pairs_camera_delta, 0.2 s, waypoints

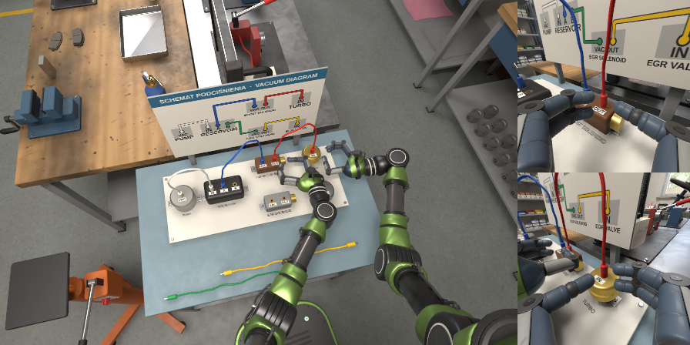R 231 -70 1100, -83 -41 38, 53 -80 28, 22, tips 0 -20 129, 12 20 131, -12 20 131. L 87 -37 1089, -73 -57 36, 68 -62 39, 24, tips 0 21 129, 12 -19 130, -12 -20 130. Base. Camera 1075, 0 -41 -91

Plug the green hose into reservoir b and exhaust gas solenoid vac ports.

R: position x=-1 y=-10 z=-21 grip=-1 thumb thumb_x=+0 thumb_y=+0 thumb_z=+0 index index_x=+0 index_y=+0 index_z=+0 middle middle_x=+0 middle_y=+0 middle_z=+0 | L: position x=+0 y=-10 z=-21 grip=+1 thumb thumb_x=+0 thumb_y=+0 thumb_z=+0 index index_x=+0 index_y=+0 index_z=+0 middle middle_x=+0 middle_y=+0 middle_z=+0 | base forward=+0 left=+0 turn_left=+0.0
